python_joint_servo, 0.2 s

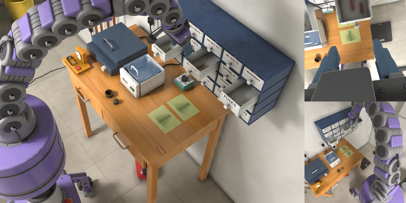R joints -3 11 9 13 -8 25 -21, 666 -86 1300, 35 7 -94, 20 -98 0, 60. Torso joints 183. Base. Camera 166 -862 2164, 27 55 -79, 90 -43 1
arm.servo_j([-0.047, 0.193, 0.160, 0.223, -0.139, 0.435, -0.371])
arm.gripper.move(0.060)
torso.move(0.183)
base.move(0.000, 0.000, 0.000)

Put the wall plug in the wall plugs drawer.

finish()
